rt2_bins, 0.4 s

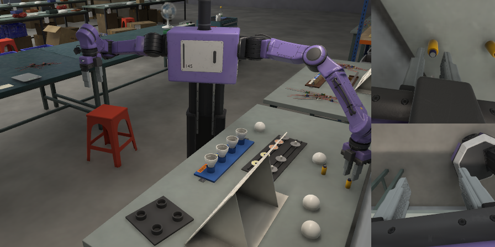R 310 -469 328, 0 0 -100, -97 24 0, 75. L 475 634 63, -1 0 -100, -84 -55 0, 28. Base. Camera 1578 197 770, -89 -17 -43, -18 98 -1

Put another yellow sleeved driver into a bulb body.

0 128 128 128 128 128 128 52 128 128 121 127 126 128 180 128 128 128
